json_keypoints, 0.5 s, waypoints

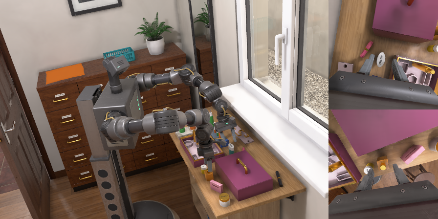R 521 -273 946, 0 1 -100, 27 -96 -1, 54. L 640 -77 952, 18 -30 -94, -93 -36 -6, 50. Camera 603 -1687 2047, -16 87 -47, 98 10 -15
{"right": {"points": [520.6, -274.3, 1066.1, 510.8, -237.8, 946.3, 530.5, -309.1, 945.8]}, "left": {"points": [618.7, -41.4, 1064.0, 607.7, -89.8, 949.3, 672.9, -64.4, 953.8]}}

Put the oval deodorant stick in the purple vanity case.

{"right": {"points": [520.4, -273.3, 1066.6, 510.6, -236.9, 946.8, 530.3, -308.3, 946.4]}, "left": {"points": [619.6, -38.4, 1039.4, 609.7, -87.2, 924.7, 674.6, -61.2, 929.5]}}
